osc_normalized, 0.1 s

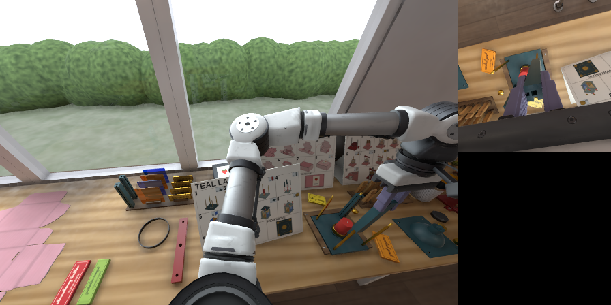R 426 -439 318, -15 0 -99, 0 100 0, 20. Base. Head -7 39. Camera 255 -11 674, 77 -9 -63, -12 -99 0

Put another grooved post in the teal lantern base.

[0.000, 0.001, -0.032, 0.000, 0.000, 0.000, 1.00, 0.000, 0.000, 0.000, 0.000, 0.000]
